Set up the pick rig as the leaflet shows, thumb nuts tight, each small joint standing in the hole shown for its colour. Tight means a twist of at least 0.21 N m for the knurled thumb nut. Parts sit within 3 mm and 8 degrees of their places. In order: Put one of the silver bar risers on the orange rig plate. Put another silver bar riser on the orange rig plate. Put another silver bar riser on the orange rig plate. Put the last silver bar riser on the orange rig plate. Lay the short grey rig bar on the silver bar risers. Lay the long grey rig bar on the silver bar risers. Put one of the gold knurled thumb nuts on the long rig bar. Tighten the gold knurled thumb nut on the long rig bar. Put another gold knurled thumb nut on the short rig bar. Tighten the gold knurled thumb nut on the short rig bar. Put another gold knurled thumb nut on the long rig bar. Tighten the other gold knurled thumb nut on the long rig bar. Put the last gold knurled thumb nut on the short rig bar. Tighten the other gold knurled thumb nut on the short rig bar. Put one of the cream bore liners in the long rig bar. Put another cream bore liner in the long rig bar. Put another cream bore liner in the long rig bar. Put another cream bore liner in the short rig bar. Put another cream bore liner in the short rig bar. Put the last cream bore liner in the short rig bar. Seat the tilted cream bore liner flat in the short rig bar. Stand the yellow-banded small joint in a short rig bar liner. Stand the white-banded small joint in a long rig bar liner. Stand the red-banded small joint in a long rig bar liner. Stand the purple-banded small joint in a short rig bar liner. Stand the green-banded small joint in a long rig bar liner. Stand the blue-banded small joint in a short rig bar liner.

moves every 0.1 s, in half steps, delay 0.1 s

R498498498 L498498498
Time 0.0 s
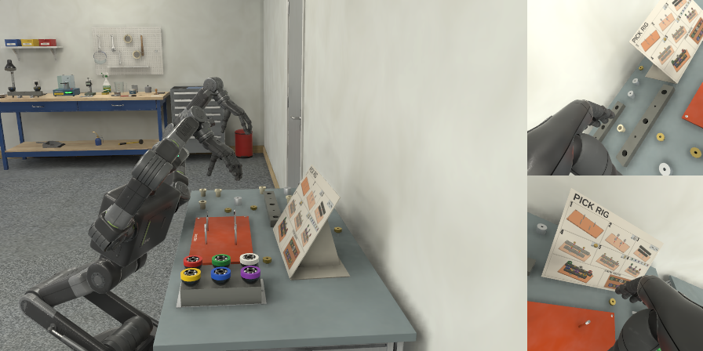C515 R464612660500600500594500466096t515488623i521606624m504606625r487607622l472604602e415592599 L468593770500600500406500534096t515512623i521394624m504394625r487393622l472396602e397602794

R496492499 L496492499
R492480500500500498500e501488504 L492480500500500498500e509494513
R490466502e499474504 L488466502e509482523
R490452502e495460505 L488454502500500498500e505466527
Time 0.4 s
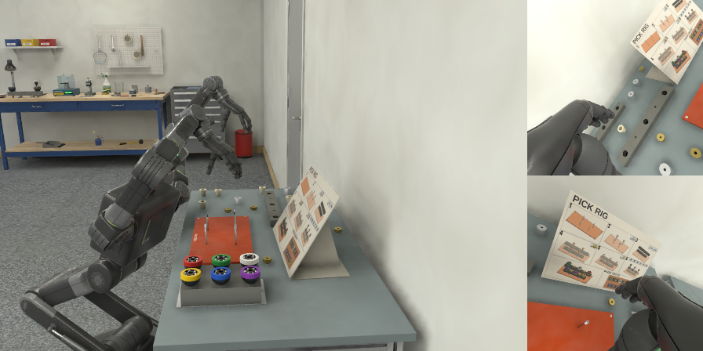C515 R464610660500600500594499466096t515488623i521606624m504606625r487607622l472604602e415591599 L467590769501600500406501534096t515512623i521394624m504394625r487393622l472396602e398601795

R492446502500500498500e491454508 L490448502e504454520
R496440499e490452510 L496440499500500498500e505446513
R498444498e490454510 L500444498e504446509
R500452498e489456506 L500452498e498450513
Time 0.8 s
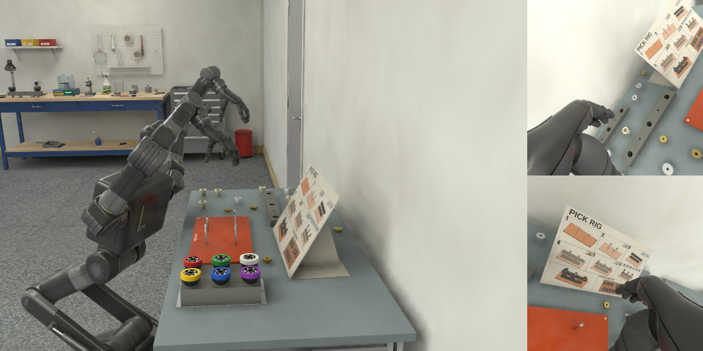C515 R462598661502600499594498466096t515488623i521606624m504606625r487607622l472604602e413582601 L466579770501600499406502534096t515512623i521394624m504394625r487393622l472396602e399592799

R500456498e489456506 L498456498e498452513
R498456498e487454507 L498454498e498452511
R498456498e487456505 L497456496e496452509
R497460496e489460504 L499458496e496454509
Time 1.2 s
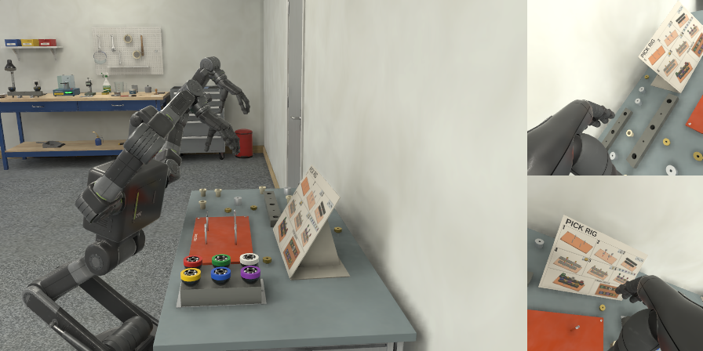C515 R462588661501600499594498466096t515488623i521606624m504606625r487607622l472604602e409570602 L466569770501600499406502534096t515512623i521394624m504394625r487393622l472396602e398579801

R499458496e489458506 L502458498e498452509
R502460498e489458506 L502458498500500500500e498454509
R502460498e491458508 L500458498e499454506
R502458498e491460508 L499456496e499454506
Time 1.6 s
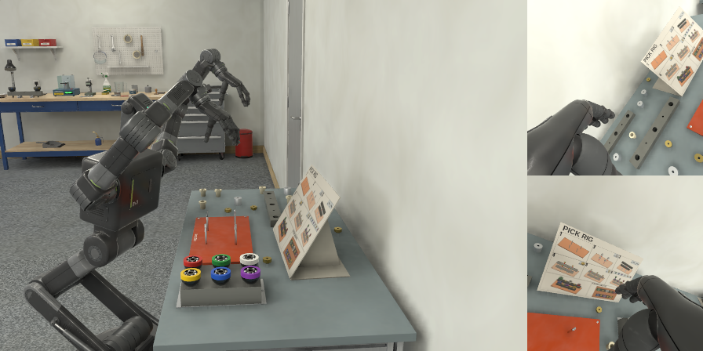C515 R463581661501600499594498466096t515488623i521606624m504606625r487607622l472604602e408564603 L466562770501600499406501534096t515512623i521394624m504394625r487393622l472396602e397572802

R501458496500500502500e491460508 L501458496500500500500e499454506
R501462496e493462505 L503460495500500502500e501454506
R502468498e495464503 L504464497e502458508
R504478497e496468501 L504474497e502468512
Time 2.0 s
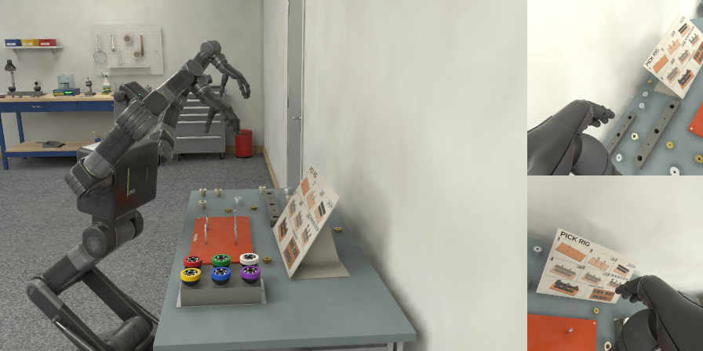C515 R463572660500600499594499466096t515488623i521606624m504606625r487607622l472604602e406556604 L467553770500600500406500534096t515512623i521394624m504394625r487393622l472396602e397562803

R504490497e500484500 L503488495e506484509
L503496495e507496503
R501500496502500502500
hold
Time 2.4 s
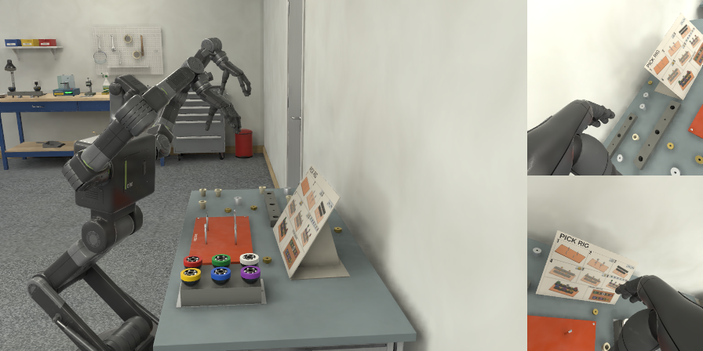C515 R464571661500600500594500466096t515488623i521606624m504606625r487607622l472604602e406552604 L468551770500600499406500534096t515512623i521394624m504394625r487393622l472396602e398558805

R497494496500500500500
R496496499
B501504495
B505514481
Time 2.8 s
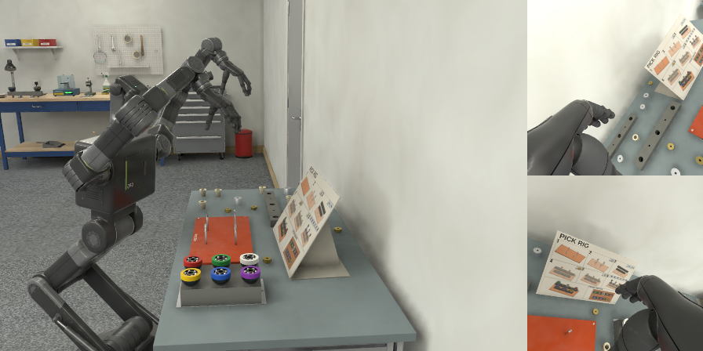C515 R464571660500600500594500466096t515488623i521606624m504606625r487607622l472604602e406552604 L468551769500600499406500534096t515512623i521394624m504394625r487393622l472396602e398558805

B511527462
L509502504500500502500 B517539446
B520545438
B521547437
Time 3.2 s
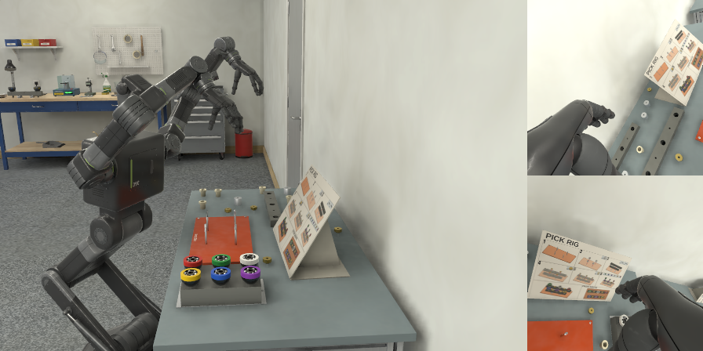C515 R468571657500600500589500455096t515488623i521606624m504606625r487607622l472604602e405552607 L484551765500600500411500545096t515512623i521394624m504394625r487393622l472396602e416558808

B519543441
B514533453
B508520472
hold
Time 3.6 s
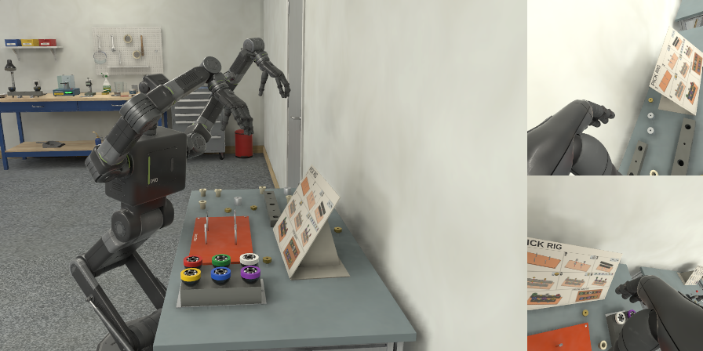C515 R477571654499600500581500442096t515488623i521606624m504606625r487607622l472604602e404552614 L509552758499600500419499558096t515512623i521394624m504394625r487393622l472396602e448557810

hold
L492496502
hold
hold
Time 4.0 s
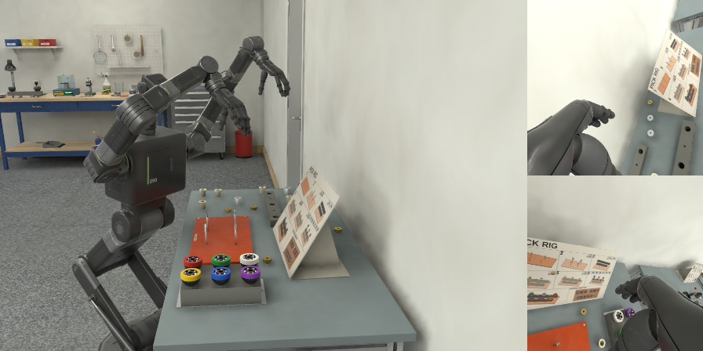C515 R474570653500600500581500441096t515488623i521606624m504606625r487607622l472604602e404552615 L508551757500600500419500559096t515512623i521394624m504394625r487393622l472396602e451557810

hold
hold
hold
hold
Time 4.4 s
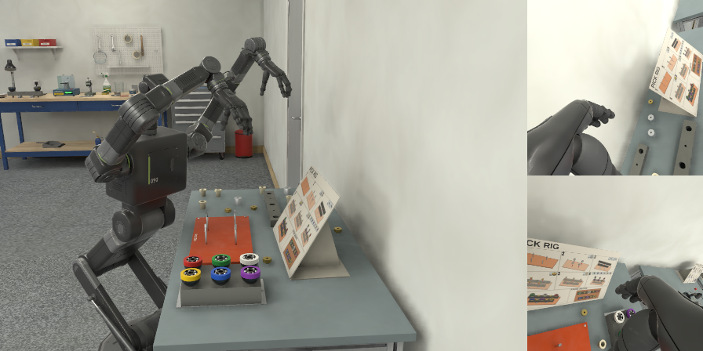C515 R476571654500600500581500441096t515488623i521606624m504606625r487607622l472604602e404552615 L509551758500600500419500559096t515512623i521394624m504394625r487393622l472396602e452557810

hold
hold
hold
Li501500500m501500500r500516501l500505502
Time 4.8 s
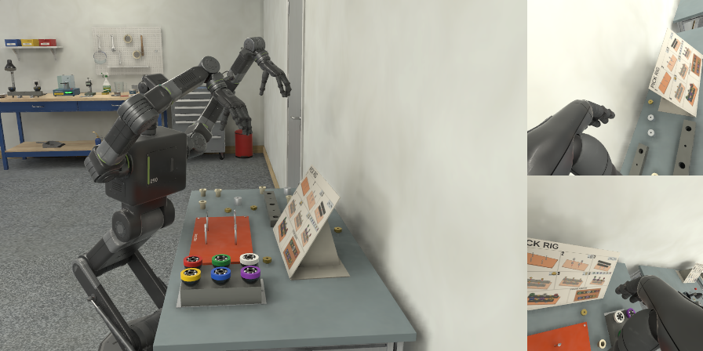C515 R476571653500600500581500441096t515488623i521606624m504606625r487607622l472604602e404552615 L509551757500600500419500559096t515512623i521394624m504394625r487393622l472396602e451557810

Li502500500r500543492l502529507
Lm502500500r502562465l506558491
Li502500500r503548448l507559463
Ll505533455
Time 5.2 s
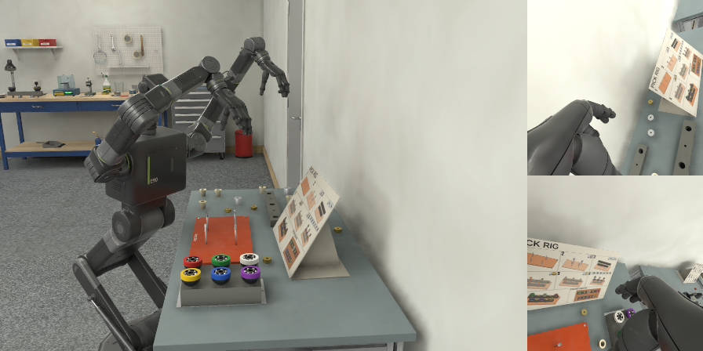C515 R475571653500600500581500441096t515488623i521606624m504606625r487607622l472604602e404552615 L509551757500600500419500559096t515512623i523394624m506394625r488450601l475442603e451557810

Lr501504480l501507467
Ll500500489
Lr500500495l500500495
R494500491
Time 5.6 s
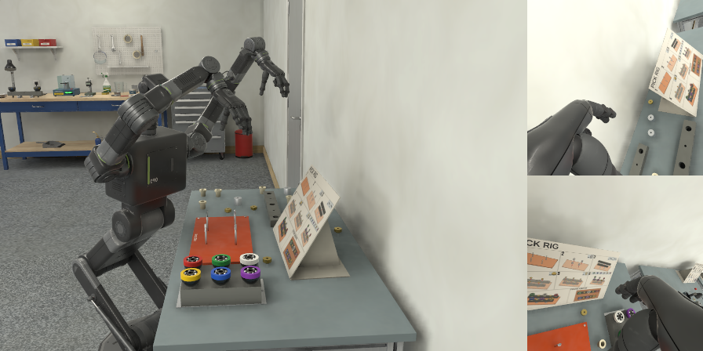C515 R476571653500600500581500441096t515488623i521606624m504606625r487607622l472604602e404552615 L509551757500600500419500559096t515512623i524395624m506394625r490460569l479462562e451557810

R489502484500502500500e484494491
R479508467500504500500e464486483
R470510451500508500500e446480474
R458516433502510500500e439492459
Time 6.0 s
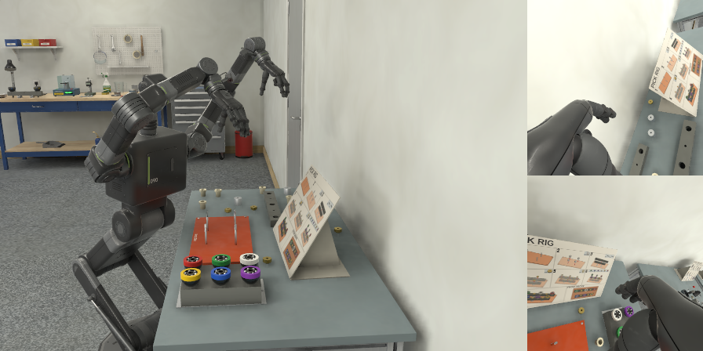C515 R472573647500600500579500439096t515488623i521606624m504606625r487607622l472604602e397550611 L509551757500600500419500559096t515512623i524395624m506394625r490460566l478461560e451557810

R450518420502510500500
R446524411500512500500
R445524407500514500500
R443524409500514500500
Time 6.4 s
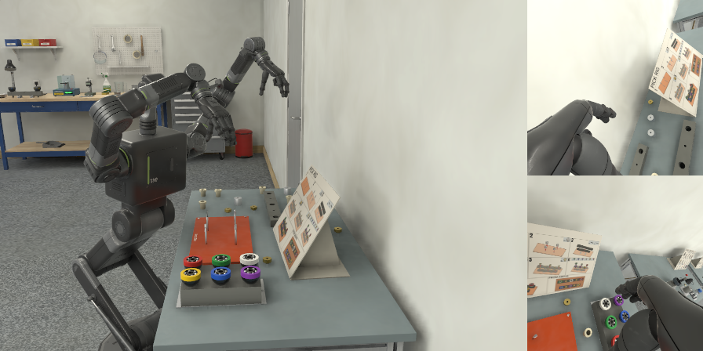C515 R463576633500600500574500433096t515488623i521606624m504606625r487607622l472604602e387552602 L509551757500600500419500559096t515512623i524395624m506394625r490460566l478461560e451557810

R443524409500512500500
R443524407498512502500
R443522407498512502500
R443522407500514500500e428534467
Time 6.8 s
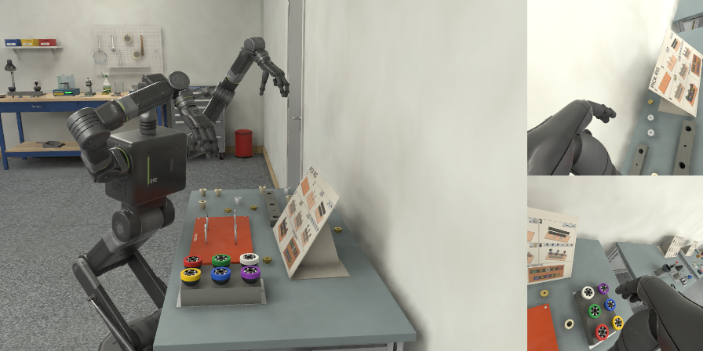C515 R451582614500600500568500427096t515488623i521606624m504606625r487607622l472604602e374559591 L509551757500600500419500559096t515512623i524395624m506394625r490460566l478461560e452557810

R443524407500514500500e427536472
R443524409500512500500e432538477
R443524407500512500500e433542479
R445524407500514500500
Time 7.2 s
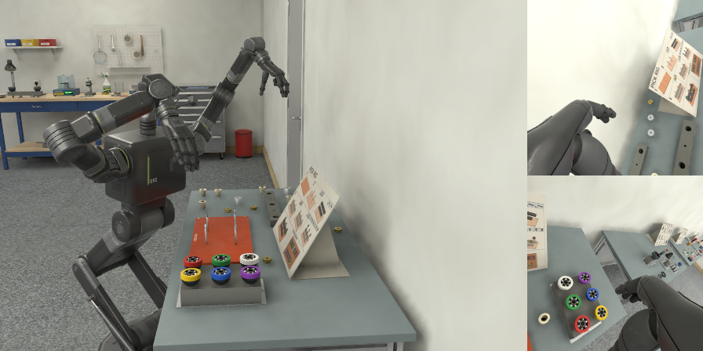C515 R440587595500600500561500421096t515488623i521606624m504606625r487607622l472604602e359567585 L509551757500600500419500559096t515512623i524395624m506394625r490460566l478461560e452558810

R445524407500514500500
R443526407500514502500
R443524409498512502500
R446524411498512500500
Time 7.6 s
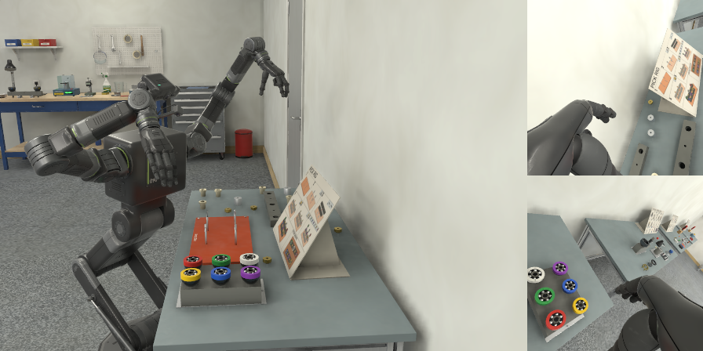C515 R428592576500600501553501415096t515488623i521606624m504606625r487607622l472604602e346576582 L509551757500600500419500559096t515512623i524395624m506394625r490460566l478461560e452557810

R446524411500512500500
R451520420500512500500
R460518434498510500500
R473512456498506500500
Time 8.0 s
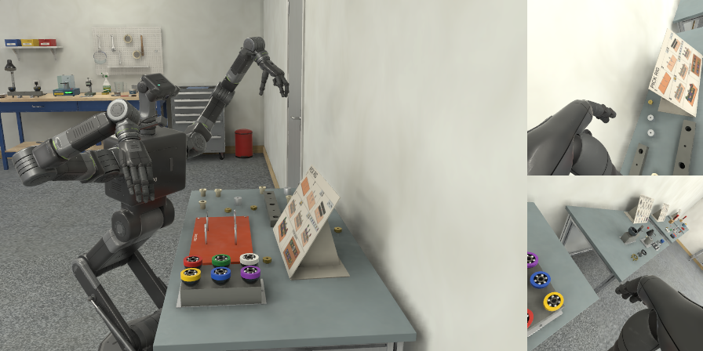C515 R418597559500600501546500411096t515488623i521606624m504606625r487607622l472604602e337584582 L509551757500600500419500559096t515512623i524395624m506394625r490460566l478461560e452557810

R484506473500504500500
R493502485
hold
hold
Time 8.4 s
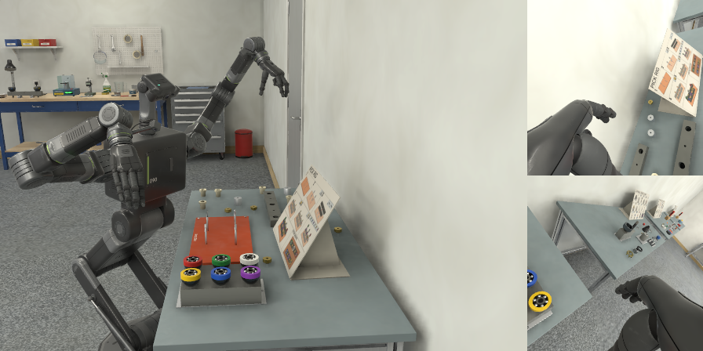C515 R414598553500600500544500410096t515488623i521606624m504606625r487607622l472604602e334586582 L509551757500600500419500559096t515512623i524395624m506394625r490460566l478461560e452557810

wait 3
R502496502
hold
R502498500
hold
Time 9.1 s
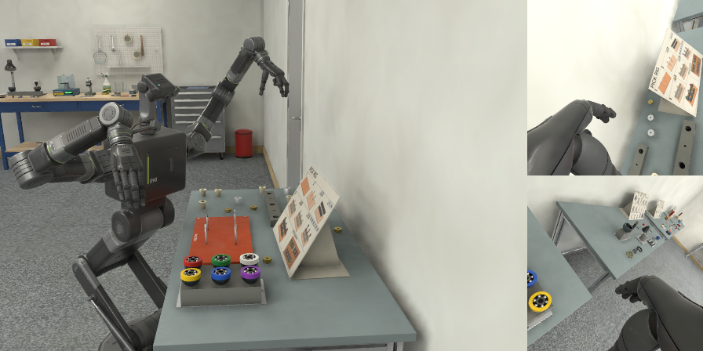C515 R415598553500600500544500410096t515488623i521606624m504606625r487607622l472604602e334586582 L509551757500600500419500559096t515512623i524395624m506394625r490460566l478461560e452557810

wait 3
L505502505498498500500
L508506511496496501500
L514512518496494501500e498512509
Re496494503 L519516523495492503500e496516511
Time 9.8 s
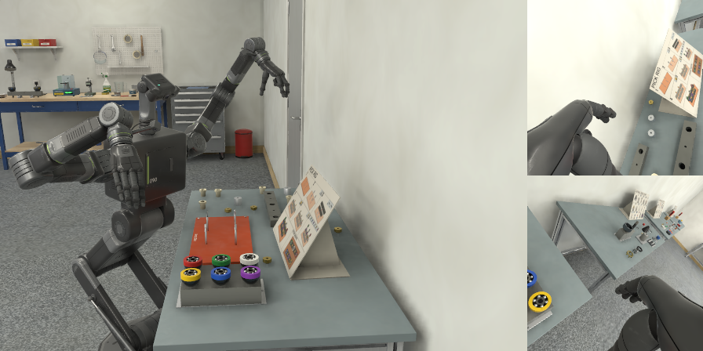C515 R415598553500600500544500410096t515488623i521606624m504606625r487607622l472604602e334586582 L509552758500600499418501558096t515512623i524395624m506394625r490460566l478461560e452559811

L522522528493492504500e497520515
L527528533491490504500e500528518
L532534537489488504500e500534520
L534540538487488505500e502538520
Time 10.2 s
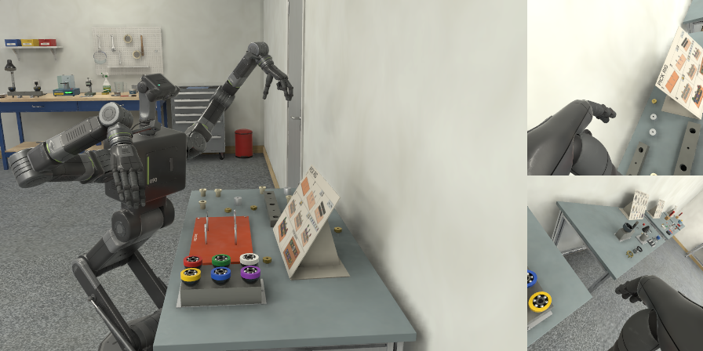C515 R415598553500600500544500410096t515488623i521606624m504606625r487607622l472604602e334585582 L514557765497600492414502551096t515512623i524395624m506394625r490460566l478461560e452564815

L538548537487488505500e502542522
L542556535487486507500e506546521
L543564532487486509500e510548518
L546572528487488509500e511552516
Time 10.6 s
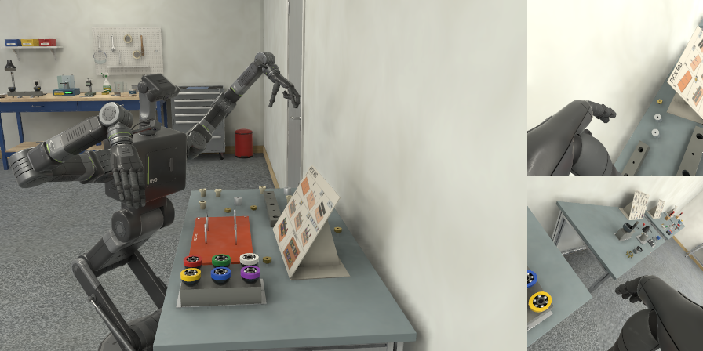C515 R415598554500600500544500410096t515488623i521606624m504606625r487607622l472604602e334585582 L522568772494598482410503543096t515512623i524395624m506394625r490460566l478461560e453574819

L549578519485490509500e515554513
L549580509487492509500e520554508
L548586497488492511500e525554503
L548590484490494510500e527558501
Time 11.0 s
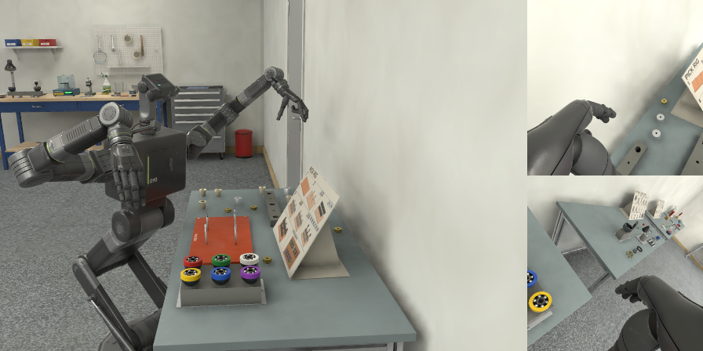C515 R415598554500600500544500410096t515488623i521606624m504606625r487607622l472604602e334586582 L532584775489595471407501537096t515512623i524395624m506394625r490460566l478461560e457585821

L547590472491496508500e532554496
L545586460493500507500e538546488
L543586449495502507500e542544484
L540580435497504507500e543540479
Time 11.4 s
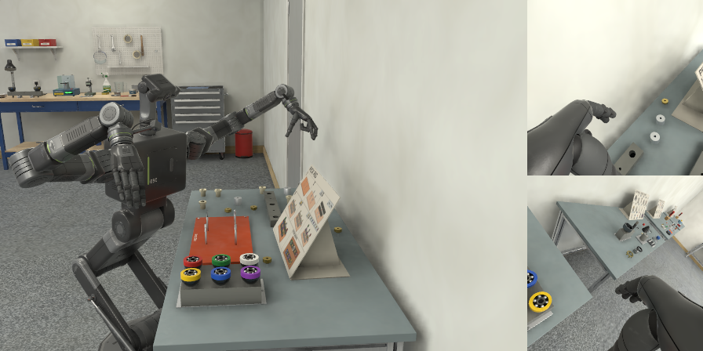C515 R415598554500600500544500410096t515488623i521606624m504606625r487607622l472604602e334586582 L540601770484592465406497535096t515512623i524395624m506394625r490460566l478461560e462593820

L536574426499506504500e544532477
L531568420501508504500e546526473
L528560415502508502500
L524552414506508499500
